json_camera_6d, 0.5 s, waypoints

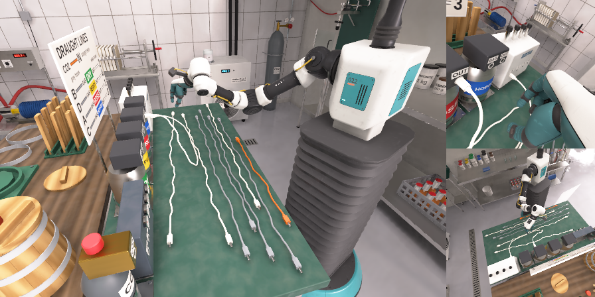R -216 -208 1008, -31 78 54, -55 -61 57, 15, tips 15 26 124, 15 68 125, 6 44 74, -10 40 66, -22 39 59. Base. Camera 1444, -1 -83 -56
{"arm": {"position": [-0.216, -0.208, 1.008], "rotation": [-0.775, 0.119, -0.621, -0.551, -0.609, 0.571], "gripper": 0.015, "thumb": [0.015, 0.026, 0.124], "index": [0.015, 0.068, 0.125], "middle": [0.006, 0.044, 0.074], "ring": [-0.010, 0.040, 0.066], "little": [-0.022, 0.039, 0.059]}, "base": [0.000, 0.000, 0.000]}

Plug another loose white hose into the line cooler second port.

{"arm": {"position": [-0.216, -0.208, 1.010], "rotation": [-0.776, 0.119, -0.620, -0.550, -0.609, 0.571], "gripper": 0.016, "thumb": [0.015, 0.026, 0.124], "index": [0.015, 0.068, 0.125], "middle": [0.006, 0.044, 0.074], "ring": [-0.010, 0.040, 0.066], "little": [-0.021, 0.039, 0.059]}, "base": [-0.018, -0.047, 0.000]}
